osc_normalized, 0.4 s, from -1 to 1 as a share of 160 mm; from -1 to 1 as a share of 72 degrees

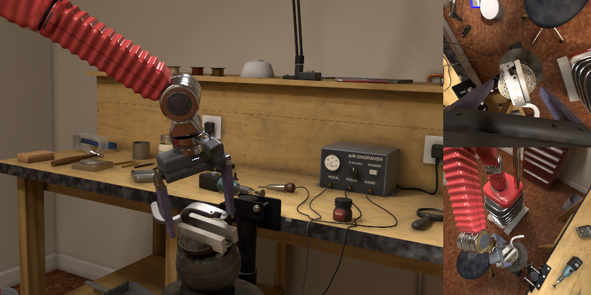R 438 461 189, -1 31 -95, -53 -81 -26, 128. Camera 1026 -427 510, -51 84 -16, 85 52 3

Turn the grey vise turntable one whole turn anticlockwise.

[-0.002, 0.071, -0.223, -0.002, 0.002, 0.000, -0.87]
